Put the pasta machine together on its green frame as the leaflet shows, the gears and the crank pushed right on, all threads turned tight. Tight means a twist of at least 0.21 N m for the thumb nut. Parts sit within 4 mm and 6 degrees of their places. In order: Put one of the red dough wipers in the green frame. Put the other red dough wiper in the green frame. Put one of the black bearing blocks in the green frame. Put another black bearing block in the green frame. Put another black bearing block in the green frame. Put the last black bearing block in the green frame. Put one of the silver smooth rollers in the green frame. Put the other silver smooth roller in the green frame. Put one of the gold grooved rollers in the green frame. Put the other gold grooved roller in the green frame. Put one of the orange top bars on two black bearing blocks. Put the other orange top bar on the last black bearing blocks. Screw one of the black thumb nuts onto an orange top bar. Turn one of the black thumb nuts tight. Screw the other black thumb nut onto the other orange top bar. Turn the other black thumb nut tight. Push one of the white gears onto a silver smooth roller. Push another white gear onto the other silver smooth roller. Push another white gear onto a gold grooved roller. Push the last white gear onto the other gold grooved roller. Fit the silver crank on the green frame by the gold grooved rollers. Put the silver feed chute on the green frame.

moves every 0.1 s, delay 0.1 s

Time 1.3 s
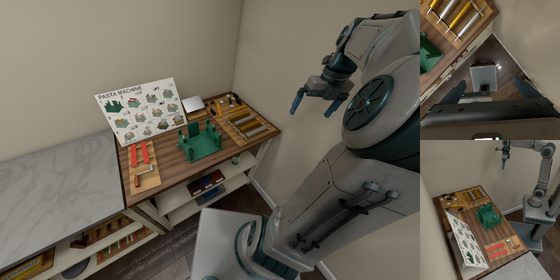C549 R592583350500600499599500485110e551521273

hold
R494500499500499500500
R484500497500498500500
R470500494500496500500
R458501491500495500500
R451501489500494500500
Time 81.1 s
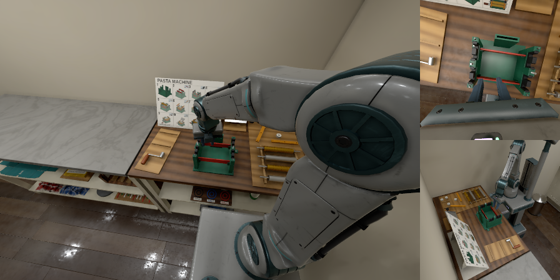C549 R501622349499598518599499513043e537521272

R546490502498480498500
R547491502497481498500
R548493502497481497500
R548495502498480497500
R548496502498480498500
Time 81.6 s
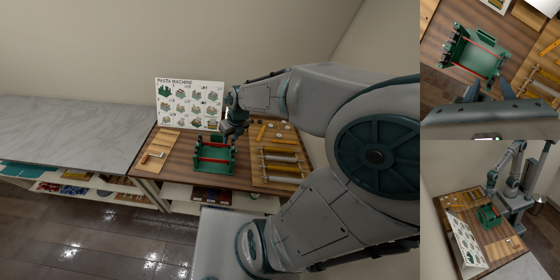C549 R526617349497599512588497547044e541520264

R548496502498481498500
R549497502498481498500
R549499501498480497500
R549500501498480497500
R549501502498481498500
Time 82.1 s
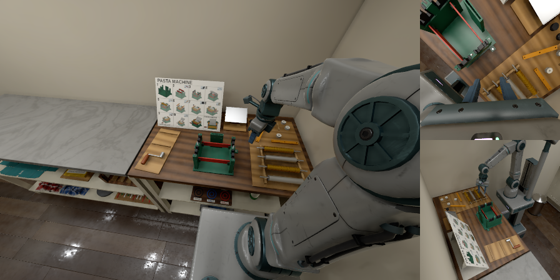C549 R552616350496600507566497575044e544520266

R549502502498481498500
R549503502498481498500
R548503502498481497500
R547504502498481497500
R544504501498482498500
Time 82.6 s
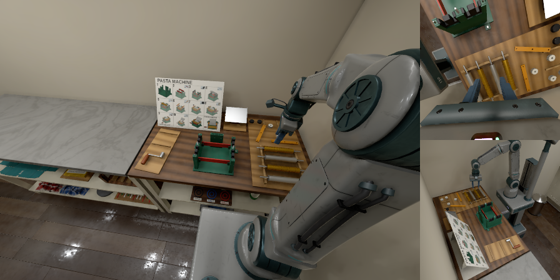C549 R578617351498600502536499593044e549521274

R539503501498485498500
R528502501499489498500
R518502501499493499500
R509501500500496500500
R505500500500498500500
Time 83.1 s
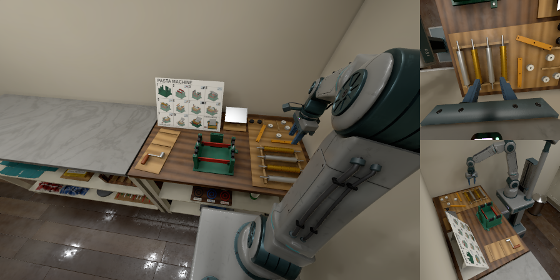C549 R594619351499600499515501599044e554524282

hold
hold
hold
R500502500
R500507500e502506499
R500514500e502515499
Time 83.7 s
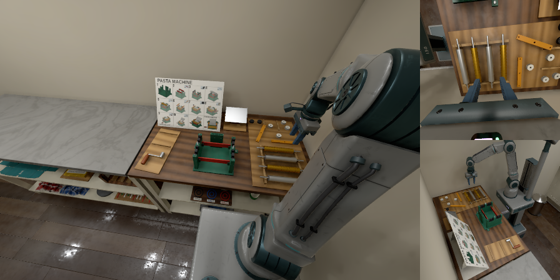C549 R594619351499600499514501599044e554524282

R500521500e500521500
R500526500e500522501
R500526500e501522501
R500524500e501522501
R500521500e500521500
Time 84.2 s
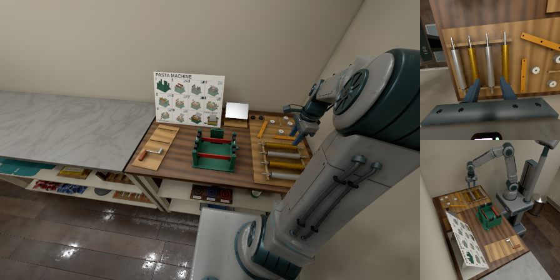C549 R594620351499600499514501599044e555525283

R500520500e499521500
R500520500e499521499
R500521500e500521500
R500520500e500520499
R500520500e500520499
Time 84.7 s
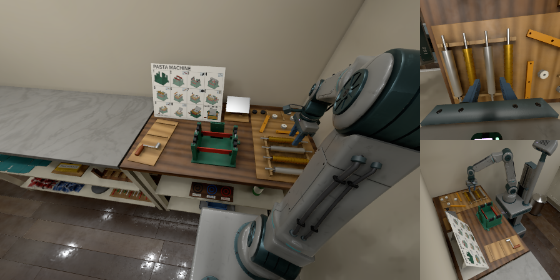C549 R594620352499600499514501599044e555525283

R500516500e499520498
R500510500e498516497
hold
hold
hold
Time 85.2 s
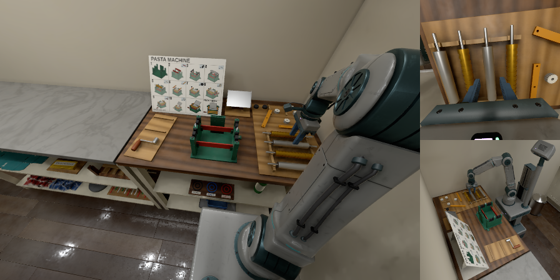C549 R594618351499600499514501599044e555524282

hold
hold
R500508500
R501516500
R501519500
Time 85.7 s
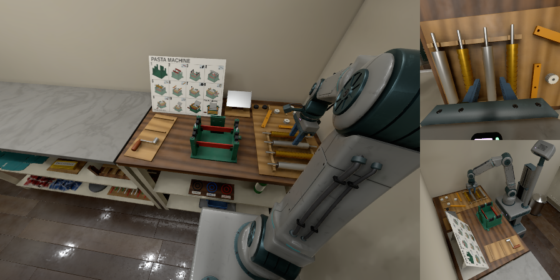C549 R594622352499600499514501599044e555524283

R500518499500499499500
R500516499
R500513500500500500500
R500509500
R500505500
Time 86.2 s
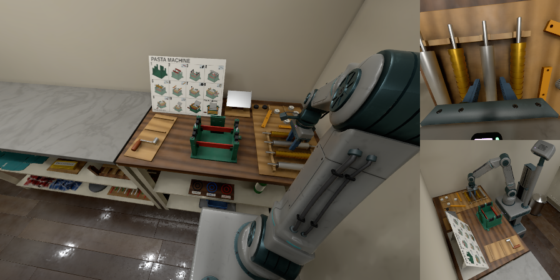C549 R595629351500600499513501599044e557525286

R500502500
hold
R500500500500500500460
R500500500500500500460
R500500500500500500464
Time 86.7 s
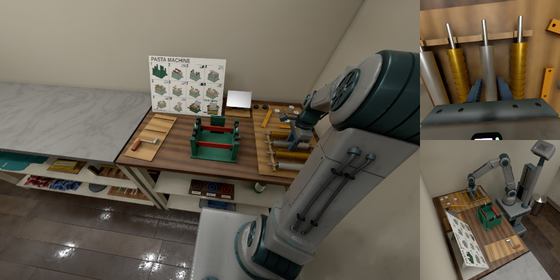C549 R595630351500600499513501599027e557525287

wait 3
R498492501
R495482502
R489469503
R483461503501500499500
R476457504
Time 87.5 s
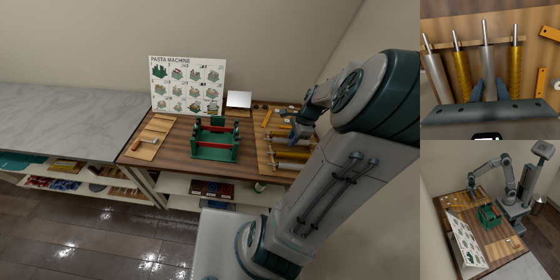C549 R592623352500600499513501599027e555524283

R471457506502500500500
R465463507
R459470508502500500500
R453478509
R450484509501500500500
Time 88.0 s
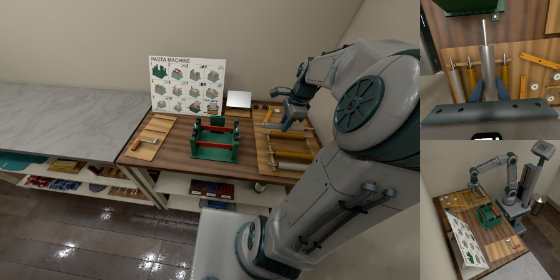C549 R573602356501600503513497599027e547521272

R450489509501500500500
R449491510502500500500
R449492510
R449493509502500500500
R449495509
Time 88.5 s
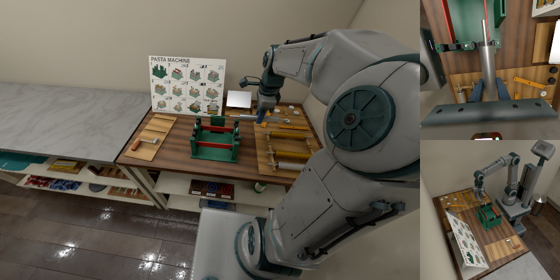C549 R546597361502600505513495599027e543521272

R449496509502500501500
R449500510502500501500
R450505509502500500500
R456511508
R464516507501500500500
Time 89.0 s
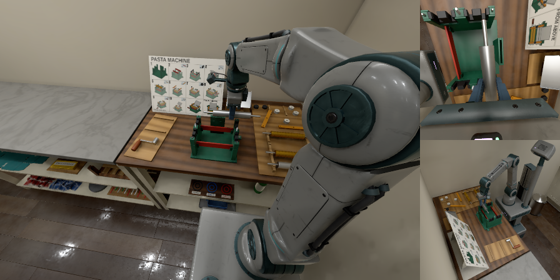C549 R522597366502600508514492599027e541522277

R476515505502500500500
R485513503
R493507501
R497504500
hold
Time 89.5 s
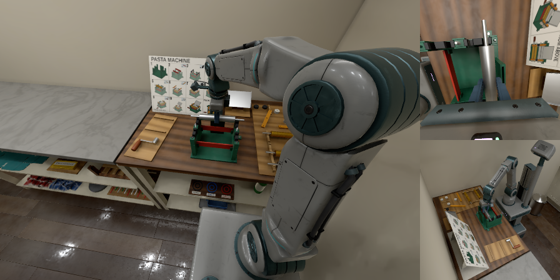C549 R509604368502599510514490599027e538523283

hold
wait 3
R501500500
R501501500
R502502500500500501500
R502503500
